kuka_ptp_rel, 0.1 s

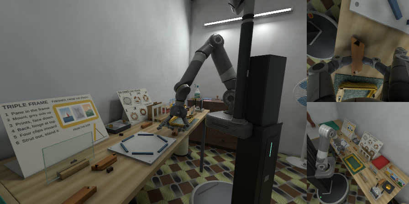R joints -10 20 58 138 -50 36 47, 238 341 22, 9 9 -99, 71 69 12, 25, tips 0 -27 157, 30 111 169, 0 21 161, -30 111 169. Torso joints 655. Base. Camera -488 917 361, 86 -48 -16, -49 -87 0

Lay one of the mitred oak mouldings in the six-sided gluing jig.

PTP_REL {A1 0.62, A2 -0.89, A3 1.66, A4 -0.05, A5 2.03, A6 -1.37, A7 0.68}
GRIP(10.3)
SET_thumb({thumb_x 0.0, thumb_y 1.7, thumb_z 0.1})
SET_index({index_x 0.0, index_y -1.4, index_z 1.6})
SET_middle({middle_x 0.0, middle_y -1.8, middle_z -0.2})
SET_ring({ring_x 0.0, ring_y -1.4, ring_z 1.6})
